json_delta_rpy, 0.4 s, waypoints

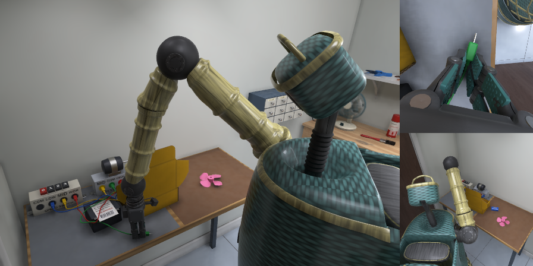R 601 -78 24, -1 -2 -100, -51 86 -2, 13. Base. Camera 142 582 820, 29 -86 -42, -94 -33 3

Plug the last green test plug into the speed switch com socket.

{"arm": {"position": {"x": 35.0, "y": 55.9, "z": 106.4}, "rotation": {"roll": -0.5, "pitch": 1.0, "yaw": 24.9}, "grip": 0.00}}
